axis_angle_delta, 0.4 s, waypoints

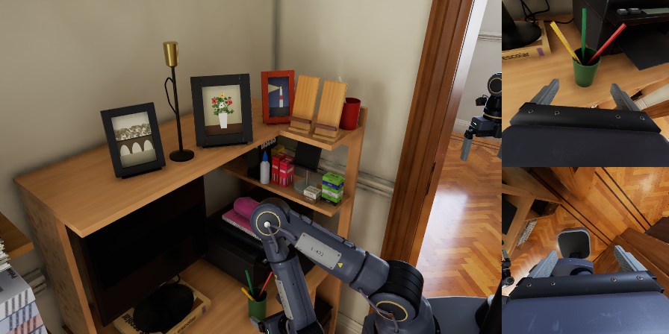R 420 -200 506, 0 0 -100, 0 -100 0, 110. L 245 475 81, 79 32 -53, 38 -93 0, 100. Camera -558 597 1034, 88 -7 -48, -9 -100 -1

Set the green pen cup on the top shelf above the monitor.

right position: 0.0 0.0 0.0; rotation: 0.43 -0.85 -0.31 0.1
left position: 0.4 0.5 -0.3; rotation: 0.08 0.04 -1.00 2.3
